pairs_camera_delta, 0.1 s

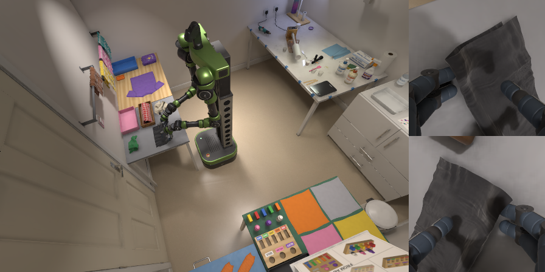R -431 -105 1970, -33 62 71, 59 -44 67, 53, tips 0 -37 145, 12 33 147, -12 34 147. L -377 20 1885, -34 63 70, -93 -34 -15, 51, tips 0 37 146, 12 -32 147, -12 -31 147. Base. Camera 1595, -11 -52 -85

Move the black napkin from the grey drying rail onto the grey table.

R: position x=+3 y=-2 z=-1 rotation rx=-0.1 ry=+0.0 rz=+0.0 grip=+8 thumb thumb_x=+0 thumb_y=-3 thumb_z=+0 index index_x=+0 index_y=+6 index_z=+0 middle middle_x=+0 middle_y=+5 middle_z=-1 | L: position x=+3 y=-2 z=-1 rotation rx=+0.1 ry=+0.0 rz=+0.0 grip=+9 thumb thumb_x=+0 thumb_y=+3 thumb_z=+0 index index_x=+0 index_y=-6 index_z=-1 middle middle_x=+0 middle_y=-8 middle_z=-1 | base forward=+0 left=+0 turn_left=+0.0
